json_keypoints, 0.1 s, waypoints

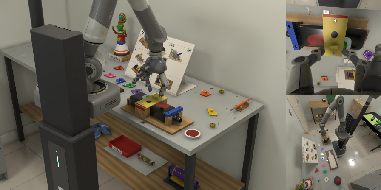R 398 -94 125, 1 0 -100, 12 99 0, 53, tips 0 -39 176, 30 124 157, 0 37 178, -30 120 161. Base. Camera -968 -1132 950, 69 57 -45, 63 -78 -1
{"arm": {"points": [397.5, -93.4, 245.1, 393.9, -130.1, 125.2, 402.5, -57.3, 125.0], "thumb": [0.0, -39.3, 176.0], "index": [30.3, 124.4, 157.0], "middle": [0.0, 37.3, 178.3], "ring": [-30.3, 120.2, 160.9]}, "base": [0.0, 0.0, 0.000]}

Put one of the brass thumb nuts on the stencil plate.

{"arm": {"points": [425.0, -116.2, 268.4, 420.7, -152.2, 148.5, 430.0, -80.4, 148.4], "thumb": [0.0, -38.8, 175.9], "index": [30.3, 124.5, 156.9], "middle": [0.0, 36.8, 178.2], "ring": [-30.3, 125.4, 156.8]}}
